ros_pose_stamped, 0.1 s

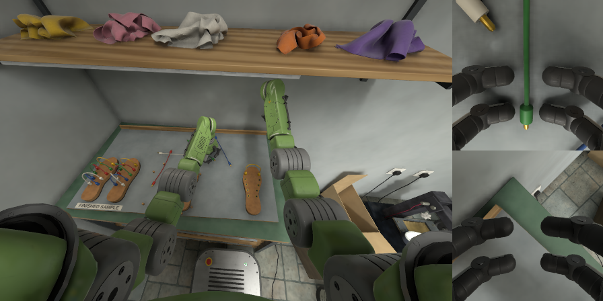R 750 -219 180, 29 -30 -91, -72 -70 0, 21, tips 19 -18 131, 18 19 131, -18 19 130, -18 -19 130. L 616 127 10, 0 0 -100, 79 -61 0, 22, tips 19 19 131, 18 -19 131, -18 -19 131, -18 19 131. Base. Camera 111 5 729, 62 4 -79, 6 -100 0
right_pose: {position: {x: 0.7504, y: -0.2192, z: 0.1795}, orientation: {x: 0.900, y: -0.378, z: 0.199, w: 0.086}}
right_gripper: {position: 0.0210}
right_thumb: {thumb_x: 0.0187, thumb_y: -0.0184, thumb_z: 0.1307}
right_index: {index_x: 0.0184, index_y: 0.0186, index_z: 0.1306}
right_middle: {middle_x: -0.0184, middle_y: 0.0189, middle_z: 0.1304}
right_ring: {ring_x: -0.0184, ring_y: -0.0189, ring_z: 0.1303}
left_pose: {position: {x: 0.6163, y: 0.1271, z: 0.0098}, orientation: {x: 0.898, y: 0.439, z: 0.001, w: 0.000}}
left_gripper: {position: 0.0215}
left_thumb: {thumb_x: 0.0188, thumb_y: 0.0188, thumb_z: 0.1310}
left_index: {index_x: 0.0184, index_y: -0.0187, index_z: 0.1309}
left_middle: {middle_x: -0.0184, middle_y: -0.0187, middle_z: 0.1308}
left_ring: {ring_x: -0.0184, ring_y: 0.0186, ring_z: 0.1307}
base: {forward: 0.0000, left: 0.0000, turn_left: 0.000}

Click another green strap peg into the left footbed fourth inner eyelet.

right_pose: {position: {x: 0.7506, y: -0.2191, z: 0.1795}, orientation: {x: 0.900, y: -0.378, z: 0.199, w: 0.086}}
right_gripper: {position: 0.0209}
right_thumb: {thumb_x: 0.0187, thumb_y: -0.0183, thumb_z: 0.1307}
right_index: {index_x: 0.0184, index_y: 0.0185, index_z: 0.1307}
right_middle: {middle_x: -0.0184, middle_y: 0.0184, middle_z: 0.1311}
right_ring: {ring_x: -0.0184, ring_y: -0.0188, ring_z: 0.1302}
left_pose: {position: {x: 0.6163, y: 0.1272, z: 0.0093}, orientation: {x: 0.898, y: 0.439, z: 0.001, w: 0.000}}
left_gripper: {position: 0.0122}
left_thumb: {thumb_x: 0.0188, thumb_y: 0.0138, thumb_z: 0.1310}
left_index: {index_x: 0.0184, index_y: -0.0136, index_z: 0.1309}
left_middle: {middle_x: -0.0184, middle_y: -0.0136, middle_z: 0.1308}
left_ring: {ring_x: -0.0184, ring_y: 0.0135, ring_z: 0.1306}
base: {forward: 0.0000, left: 0.0001, turn_left: 0.000}
